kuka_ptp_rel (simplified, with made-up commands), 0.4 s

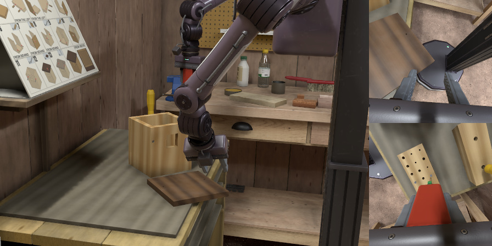R joints 103 49 -122 104 -66 3 -109, 460 -245 237, 0 0 -100, 96 -29 0, 42. L joints 68 83 -120 106 -38 25 20, 253 283 122, -15 -63 -76, -98 1 19, 46. Torso joints 919. Base. Camera 19 1569 595, 24 -94 -26, -97 -25 2

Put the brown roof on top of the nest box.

R: GRIP(31.8)
L: PTP_REL {A1 -10.60, A2 -2.96, A3 -1.51, A4 -11.12, A5 13.59, A6 20.47, A7 13.35}
